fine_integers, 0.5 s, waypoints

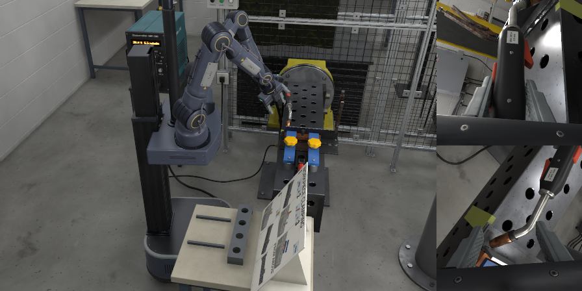R 433 28 247, 33 39 -86, 67 54 50, 66. L 495 231 195, 55 -82 -19, -34 -1 -94, 39. Base. Camera 277 -1718 1177, -5 83 -55, 100 5 -2
43324,2841,24695,12150,26355,7653,6573,49483,23146,19541,-9821,20673,-18696,3912,0,0,0

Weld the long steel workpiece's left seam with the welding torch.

41520,7561,22849,11764,23509,12143,6573,49299,22931,19413,-9549,20556,-18720,38,-9,0,0
